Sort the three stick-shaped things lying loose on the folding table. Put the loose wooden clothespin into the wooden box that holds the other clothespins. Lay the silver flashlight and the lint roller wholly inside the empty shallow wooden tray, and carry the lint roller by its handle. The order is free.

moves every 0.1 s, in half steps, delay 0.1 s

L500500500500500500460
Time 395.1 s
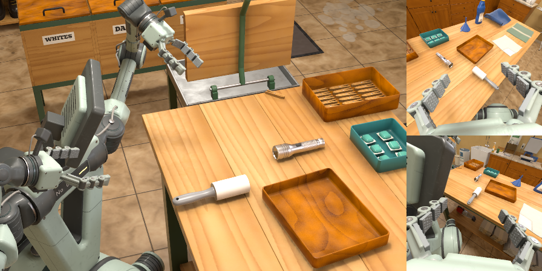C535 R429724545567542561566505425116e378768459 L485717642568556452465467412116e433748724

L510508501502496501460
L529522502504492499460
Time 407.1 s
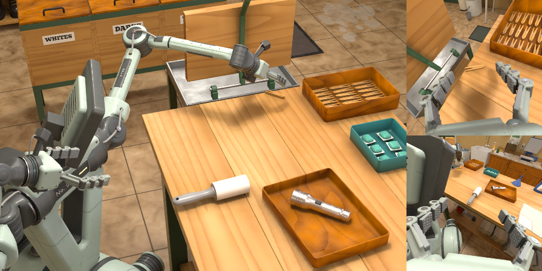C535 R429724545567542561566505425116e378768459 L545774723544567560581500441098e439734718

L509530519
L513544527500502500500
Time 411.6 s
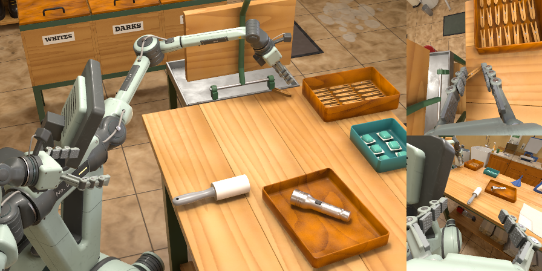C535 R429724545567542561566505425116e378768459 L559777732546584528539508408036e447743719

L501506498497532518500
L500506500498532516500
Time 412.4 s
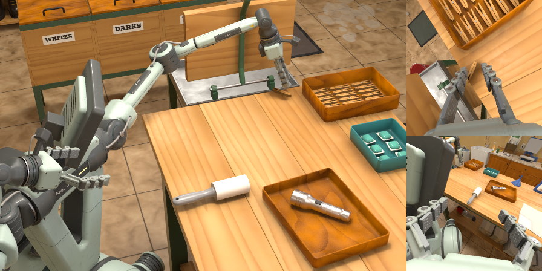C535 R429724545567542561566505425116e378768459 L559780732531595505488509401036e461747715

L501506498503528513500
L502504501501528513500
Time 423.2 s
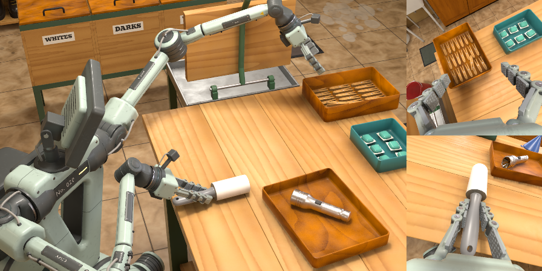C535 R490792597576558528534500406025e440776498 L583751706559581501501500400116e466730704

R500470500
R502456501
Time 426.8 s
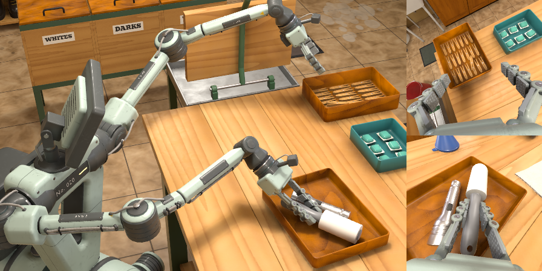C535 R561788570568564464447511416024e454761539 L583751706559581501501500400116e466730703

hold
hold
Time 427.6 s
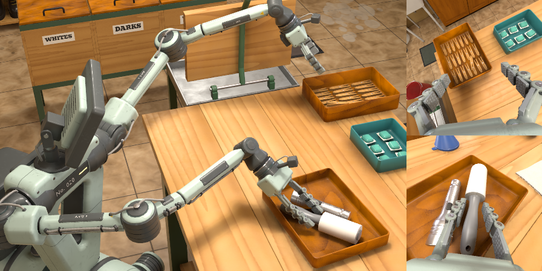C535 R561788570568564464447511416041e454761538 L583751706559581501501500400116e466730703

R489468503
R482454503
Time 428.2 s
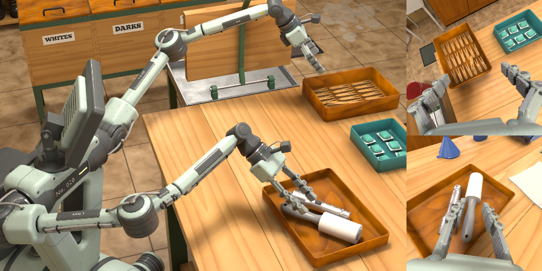C535 R556775572569563465447511416041e453754536 L583751706559581501501500400116e466730703

R459438499500502500540
R458448494500502500540
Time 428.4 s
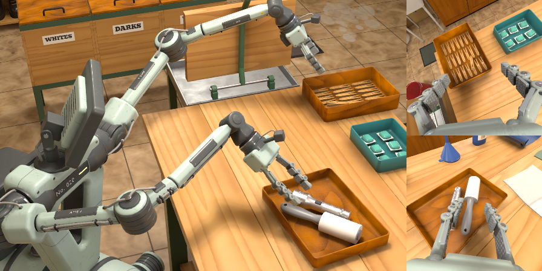C535 R551767572568564465447510416057e452750534 L583751706559581501501500400116e466730703

R460456493500500500540
R464464494500500500534
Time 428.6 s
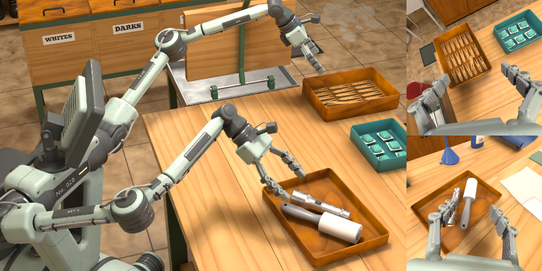C535 R546761572568564464446511416082e451746532 L583751706559581501501500400116e466730703

R471472494
R482484497
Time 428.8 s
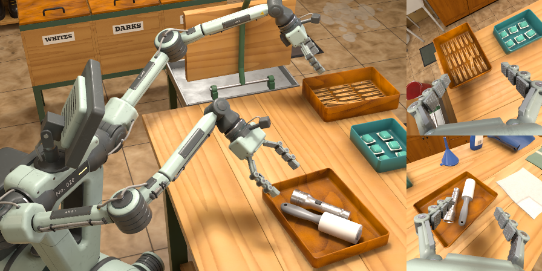C535 R541756571569563465447511416112e449744528 L583751706559581501501500400116e466730703

hold
hold
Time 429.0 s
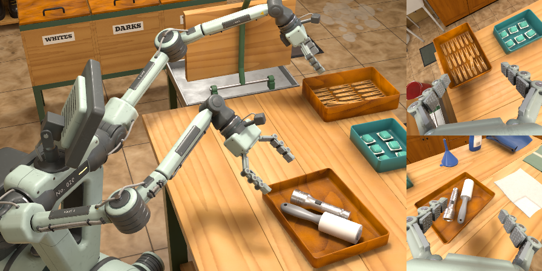C535 R540755571569563464447511416116e449743528 L583751706559581501501500400116e466730703

hold
hold
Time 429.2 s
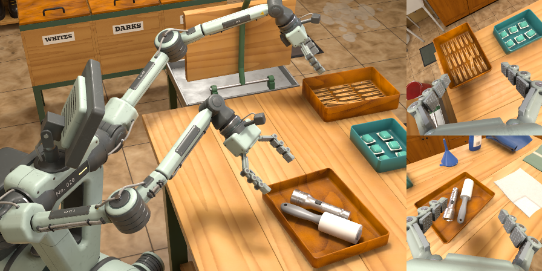C535 R540755571568564464446511416116e449743528 L583751706559581501501500400116e466730703

hold
hold
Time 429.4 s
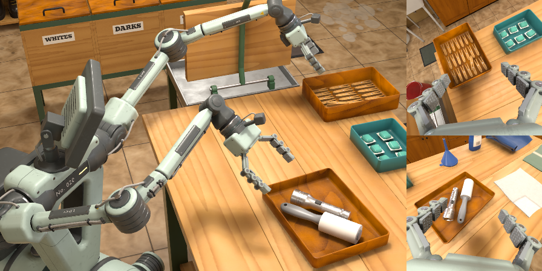C535 R540755571568564464446511416116e449743528 L583751706559581501501500400116e466730703

hold
hold
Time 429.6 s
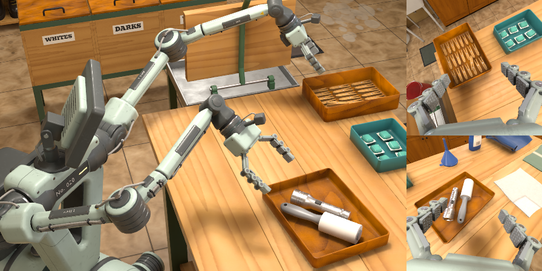C535 R540755571568564464446511416116e449743528 L583751706559581501501500400116e466730703

hold
hold
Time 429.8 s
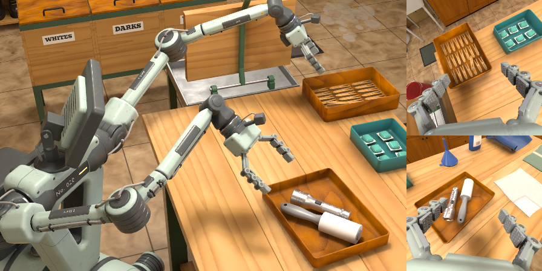C535 R540755571568564464446511416116e449743528 L583751706559581501501500400116e466730703

hold
hold
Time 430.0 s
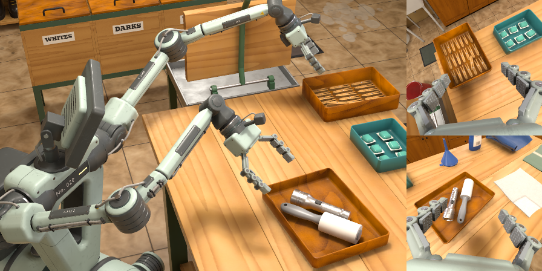C535 R540755571568564464446511416116e449743528 L583751706559581501501500400116e466730703

done
